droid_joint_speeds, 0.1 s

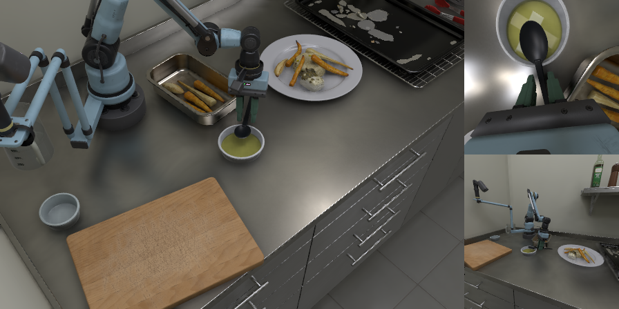R joints -2 25 141 -12 91 -83, 357 -30 33, -2 -21 -98, -100 9 0, 26. Camera 404 -938 942, -6 65 -76, 100 8 -1

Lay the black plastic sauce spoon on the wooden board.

[0.00, 0.00, 0.00, 0.00, 0.00, 0.00, 1.00]
